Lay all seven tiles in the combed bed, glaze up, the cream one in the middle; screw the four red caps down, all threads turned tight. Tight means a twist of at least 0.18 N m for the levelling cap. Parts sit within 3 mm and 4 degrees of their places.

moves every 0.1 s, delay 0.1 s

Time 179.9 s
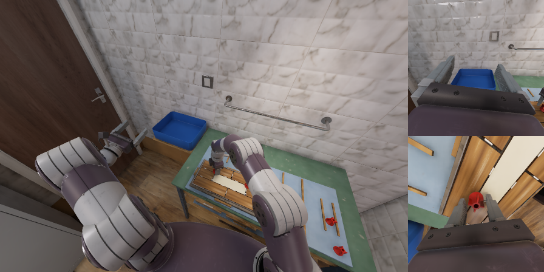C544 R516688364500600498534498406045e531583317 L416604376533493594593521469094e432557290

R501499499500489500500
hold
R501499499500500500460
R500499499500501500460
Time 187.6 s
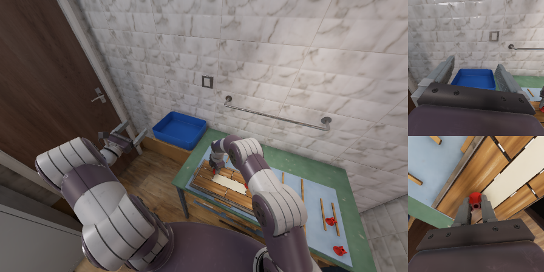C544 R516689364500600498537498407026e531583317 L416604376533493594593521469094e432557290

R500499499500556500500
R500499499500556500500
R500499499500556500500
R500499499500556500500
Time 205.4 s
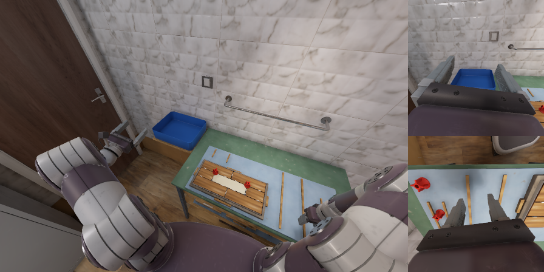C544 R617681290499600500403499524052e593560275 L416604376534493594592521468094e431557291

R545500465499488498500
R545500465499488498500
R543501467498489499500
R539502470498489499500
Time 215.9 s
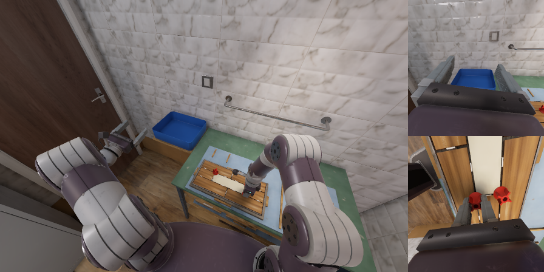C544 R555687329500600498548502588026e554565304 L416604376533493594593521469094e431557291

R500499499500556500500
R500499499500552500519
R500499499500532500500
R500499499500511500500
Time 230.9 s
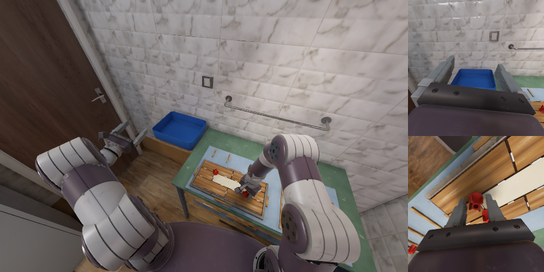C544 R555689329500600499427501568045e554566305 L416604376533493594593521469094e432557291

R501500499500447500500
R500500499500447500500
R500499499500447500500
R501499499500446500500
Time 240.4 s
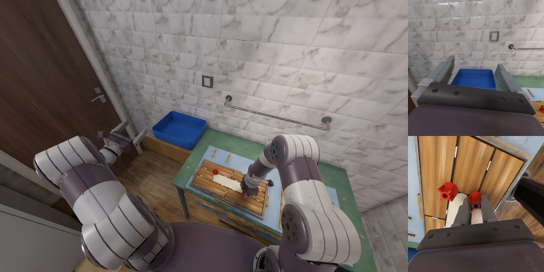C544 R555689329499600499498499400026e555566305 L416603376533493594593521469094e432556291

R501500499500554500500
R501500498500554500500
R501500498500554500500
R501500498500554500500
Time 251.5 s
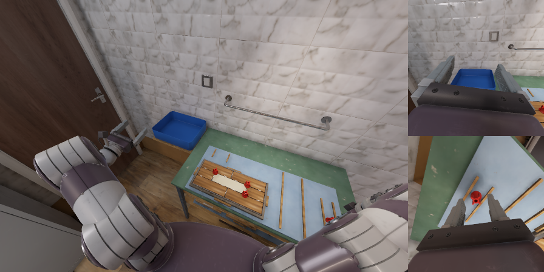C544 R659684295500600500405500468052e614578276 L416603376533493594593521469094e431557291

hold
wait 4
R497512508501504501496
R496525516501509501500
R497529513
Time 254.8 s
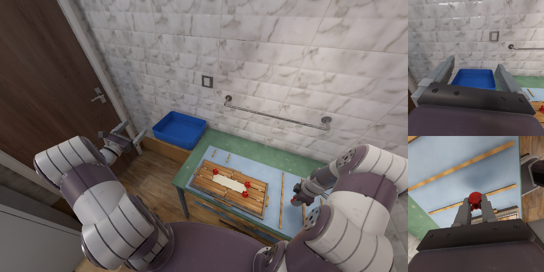C544 R609678316501600499445500416026e587561289 L416603376533493594593521469094e431556291

R448500517501481501500
R448500517500480501500
R448500518500480501500
R448500518500481501500
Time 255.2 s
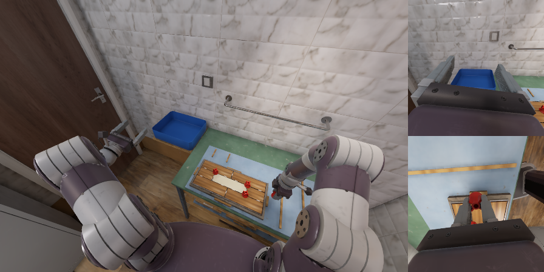C544 R587678324501600499472500404026e575559295 L416603376533493594593521469094e431556291

R447500517500481501500
R447500517501480502500
R448500517501480502500
R448500517500481501500
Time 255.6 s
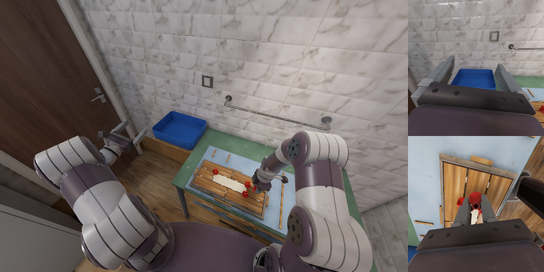C544 R565678331501600500501500400026e561559299 L416603376533494594593521469094e431556291

R448500517500481501500
R448500517500481501500
R448500517501481501500
R448500516501480501500
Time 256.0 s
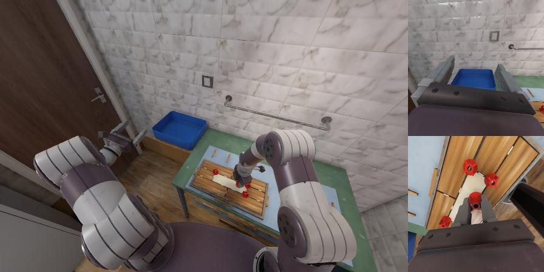C544 R543678339501600499529499404026e548561303 L416603376533494594593521469094e432556291

R448500517500480501500
R448500517500481501500
R450502516501481501500
R455505514501481501500
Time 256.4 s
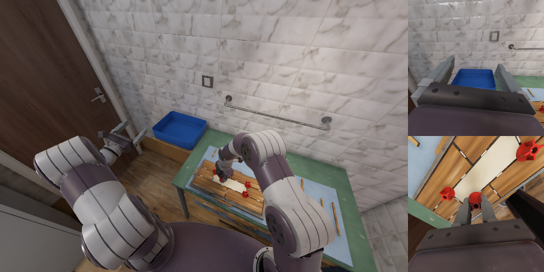C544 R521679346501600500555499417026e535565306 L416603376533494594593521469094e432556291

R468508510500483501500
R482511505500487501500
R492508502501493501500
hold
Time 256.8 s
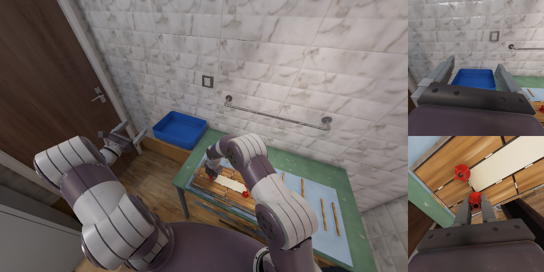C544 R509683350500600500572500431026e527571309 L416603376533494594593521469094e432556290

hold
R501499499
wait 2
R502499499
hold
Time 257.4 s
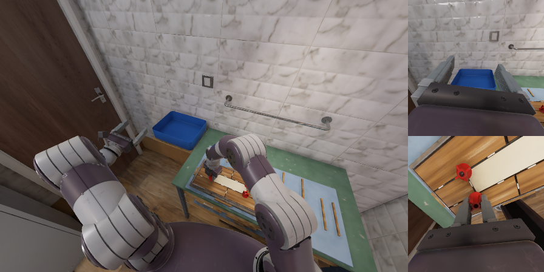C544 R509683350500600500573500431026e526572309 L416603376533493594593521469094e432556290

hold
hold
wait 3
R501502499499500500500
R502505498498500500500
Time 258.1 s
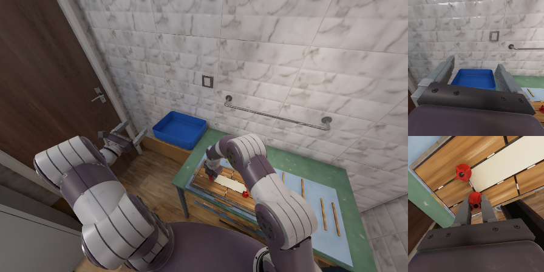C544 R509683350500600500573500431026e527572309 L416603376533493594593521469094e432556290

R502506498
R501505499
R500504499
R500503498
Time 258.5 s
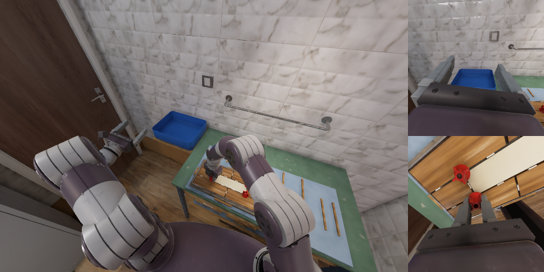C544 R510685350500600498573499431026e526574311 L416603376533494594593521469094e432556290

R501501499
R501501499500503500500
R501501499500522500500
R501501499500543501500
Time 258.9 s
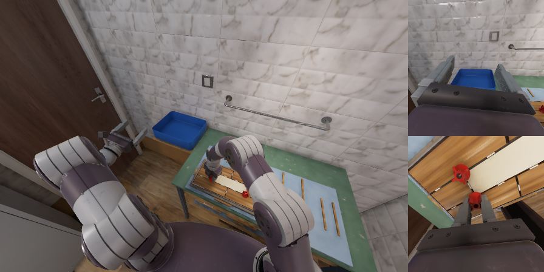C544 R510686350500600499571499430026e526574311 L416603376533493594593521469094e432556291

R501501499500553500500
R501501499500554500500
R501501499500554501500
R501501499500555500500
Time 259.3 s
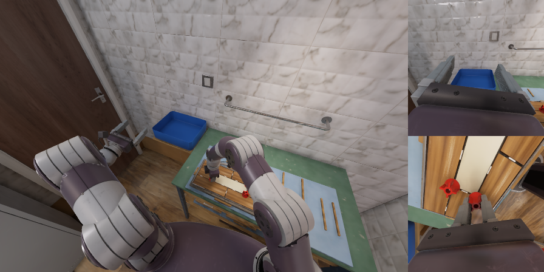C544 R510686350500600498508498400026e526574311 L416603376533493594593521469094e432556291

R501501499500555500500
R501501499500555500500
R501501499500555500500
R501501499501554500500
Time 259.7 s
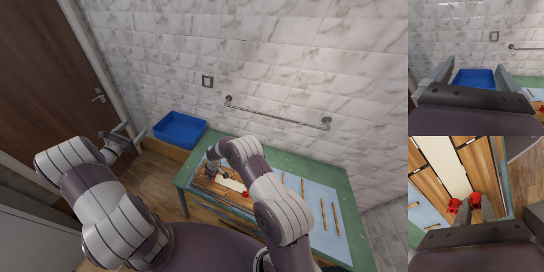C544 R510686350500600498433499426026e526574311 L416603376533493594593521469094e432556291

R501501499500554500500
R501500499500555500500
R501500499501555500500
R501500499500555500500
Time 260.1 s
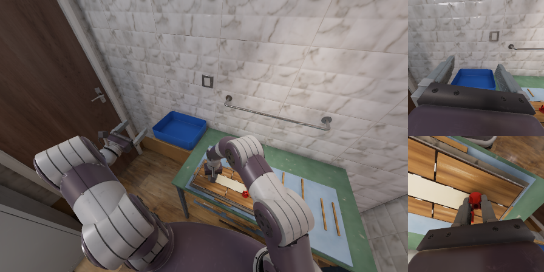C544 R510686350500600498400500499026e526574311 L416603376533493594593521469094e432556291

R501500499500554500500
R501500499500554500500
R501500499500554500500
R501500499500554499500
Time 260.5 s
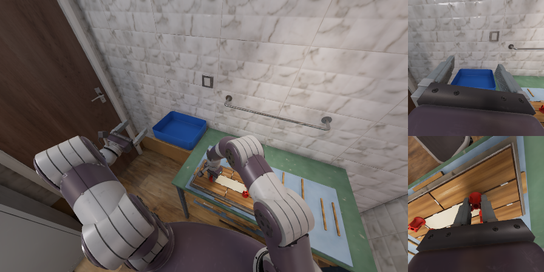C544 R510686350500600498431501572026e527575311 L416603376533493594593521469094e432556291

R501500499500554499500
R501500499500554500500
R501500499500555500500
R501500499500554499500
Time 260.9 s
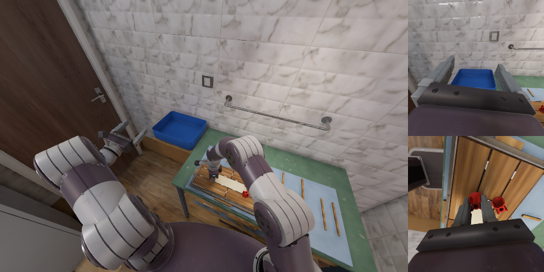C544 R510687350500600499506502600026e527575311 L416603376533493594593521469094e432556291

R501500499500554500500
R501499499500551500519
R501499499500532500500
hold
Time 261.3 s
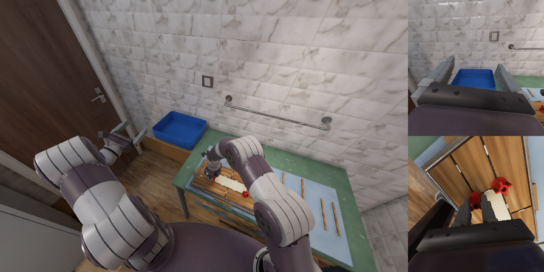C544 R510687350500600499575501566026e526575311 L416603376533493594593521469094e432556291

hold
hold
hold
hold
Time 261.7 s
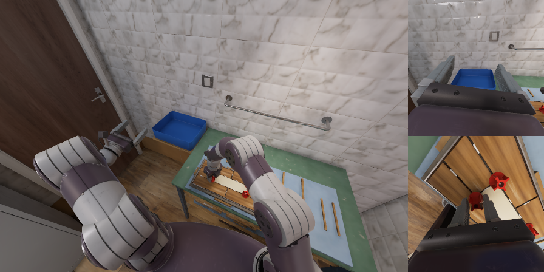C544 R510687350500600499581501558045e527575311 L416603376533493594593521469094e432556290

hold
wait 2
R500500499500479500500
R500500499500457500500
R501499499500448500500
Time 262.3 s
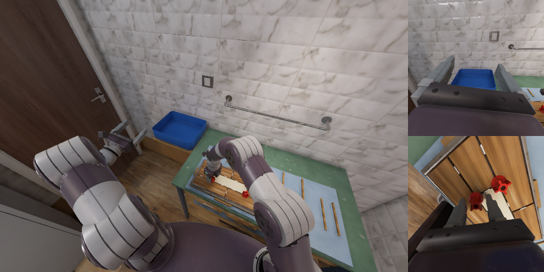C544 R509687350500600499567501575045e526575311 L416603376533493594593521469094e432556290

R501499498500448500500
R501499498500448500500
R501499499500448500500
R501499499500448500500
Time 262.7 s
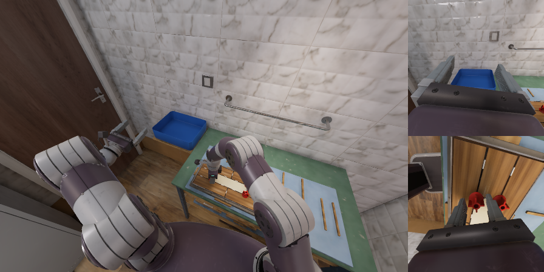C544 R510687350500600498494502600045e526575311 L416603376533493594593521469094e432556290

R501499499500448500500
R500499499500448500500
R500499499500448500500
R501499499500449500500
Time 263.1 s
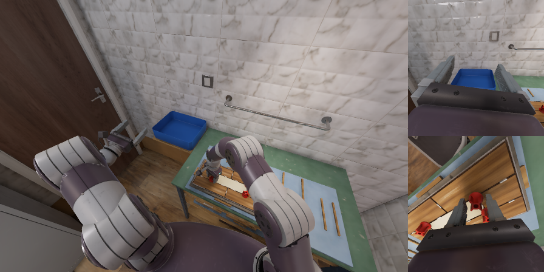C544 R509687350500600499419501559045e526575311 L416603376533493594593521469094e432556290

R501499499500448500500
R501500499500448500500
R501500499500449500500
R501499499500449500500
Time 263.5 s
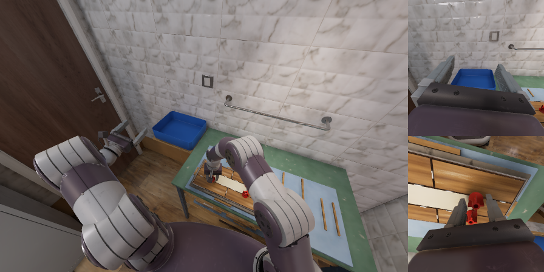C544 R510687350500600499401500485045e526575311 L416603376533493594593521469094e432556290

R501499499500448500500
R501499499500448500500
R500499499500448500500
R500499499500448500500
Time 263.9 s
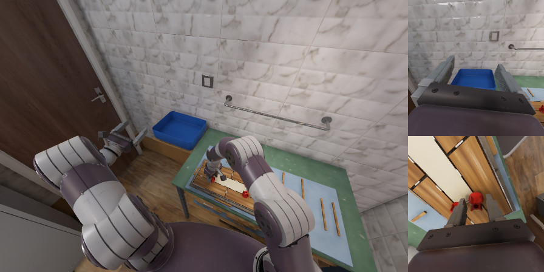C544 R510687350500600498433499426045e526575311 L416603376533493594593521469094e432556290

R501499499500448500500
R501499499500448500500
R501499499500448500500
R501499498500448500500
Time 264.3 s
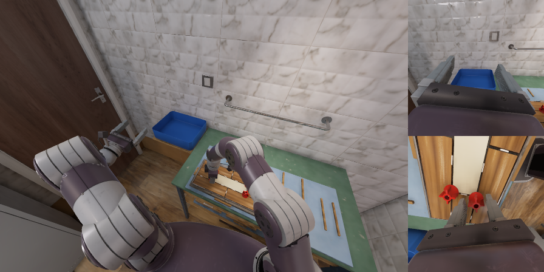C544 R510687350500600498505498400045e526575311 L416603376533493594593521469094e432556290

R501499499500452500500
R500499499500470500500
R500499499501489500500
hold
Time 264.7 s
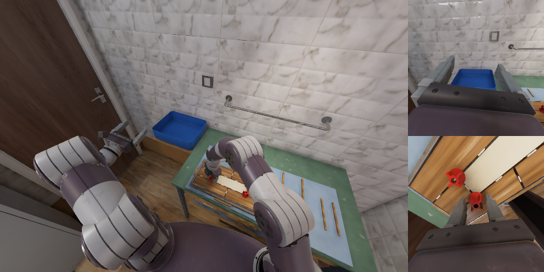C544 R509687350500600498558498418045e526575311 L416603376533493594593521469094e432556290

R501499499500500500460
R501499499500501500460
R501500499500501500460
R501500499500500500490
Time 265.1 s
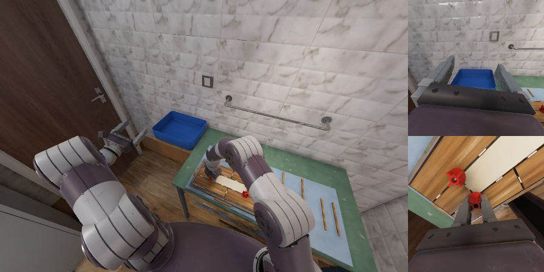C544 R509687350500600498558498419026e526575311 L416603376533493594593521469094e432556291

R501500499500500500490
R501500499500500500490
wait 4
R501500499500522500500
R501500499500544500500
R501500499500552500500
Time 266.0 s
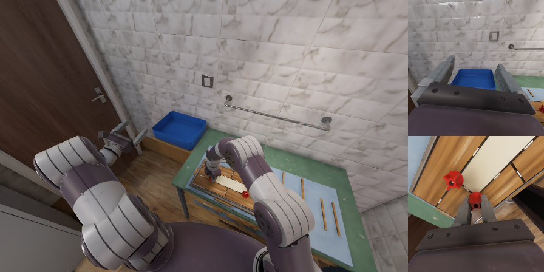C544 R510687350500600498538498408026e526575311 L416603376533493594593521469094e432556291

R501500499500552500500
R501500499500552500500
R501500499500552500500
R501500499500552500500
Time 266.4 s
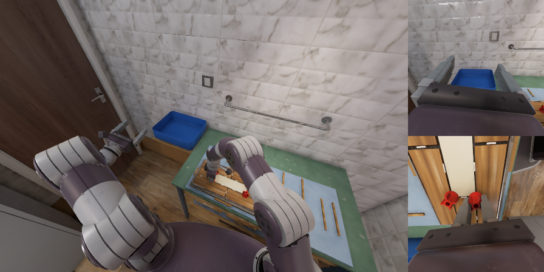C544 R510687350500600498462498408026e526575311 L416603376533493594593521469094e432556290

R501500499500552500500
R501500499500552500500
R501500499500552500500
R501500499500552500500
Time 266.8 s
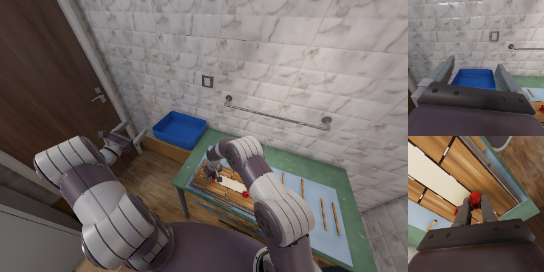C544 R510687350500600498407499462026e527575311 L416603376533493594593521469094e432556290

R501500499500552500500
R501500499500552500500
R501500499500552499500
R501500499500552499500
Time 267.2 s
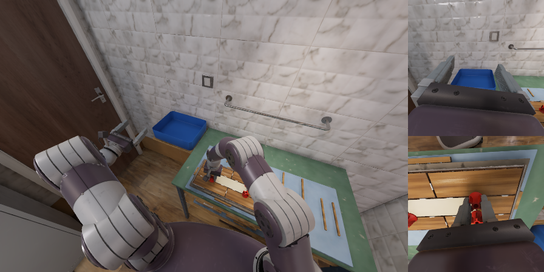C544 R510687350500600498408500539026e527575311 L416603376533493594593521469094e432556291

R501500499500552500500
R501500499500552500500
R501500499500552499500
R501500499500552500500
